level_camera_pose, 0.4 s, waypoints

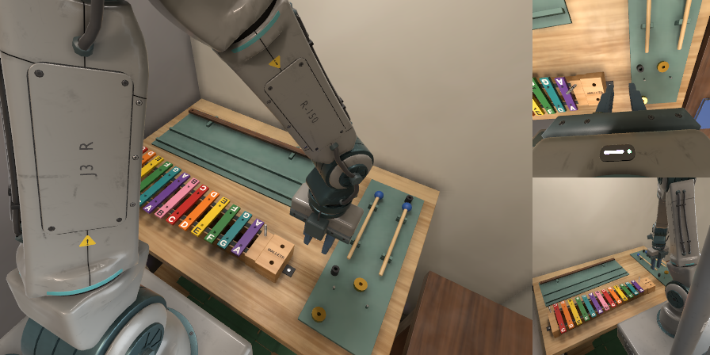R 102 511 305, -1 100 -1, 84 1 -53, 27. Camera 1436, 0 73 68, 100 -1 0
R525628326499600499584501447027

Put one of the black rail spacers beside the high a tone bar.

R537638322499600499584500447027
